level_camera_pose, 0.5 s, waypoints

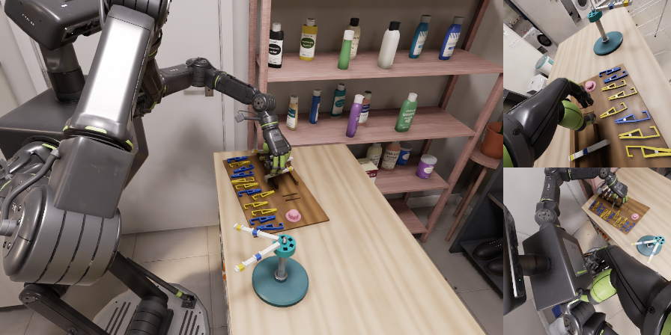R -247 231 543, -82 57 12, 51 60 62, 49, tips 15 15 124, 21 79 125, 4 79 125, -12 80 122, -27 82 110. L 80 642 875, -4 100 -4, -50 1 87, 18, tips 15 -30 124, 24 -63 125, 6 -63 125, -10 -40 66, -22 -39 60. Base. Camera 759, 1 59 81, 100 -2 0
R438558386418557512551560562049t500500500i500500500m500500500r500500500l500500500 L520660469496600496450501587018t500500500i500500500m500500500r500500500l500500500 B500500500

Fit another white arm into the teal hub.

R438558386418557512551560562050 L520673487500600500450500587018
